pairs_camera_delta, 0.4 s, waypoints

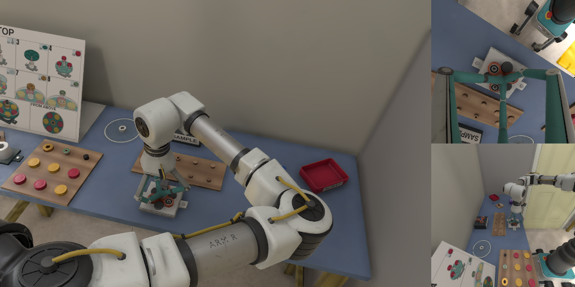R -153 156 914, -8 71 70, -97 -20 9, 0, tips 0 -4 166, 4 2 166, -4 2 167. Base. Camera 1573, 8 -71 -70

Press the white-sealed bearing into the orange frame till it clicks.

position x=+5 y=+11 z=+13 rotation rx=-0.1 ry=+0.1 rz=+0.0 grip=+27 thumb thumb_x=+0 thumb_y=+18 thumb_z=-13 index index_x=-23 index_y=-13 index_z=-18 middle middle_x=+23 middle_y=-13 middle_z=-18
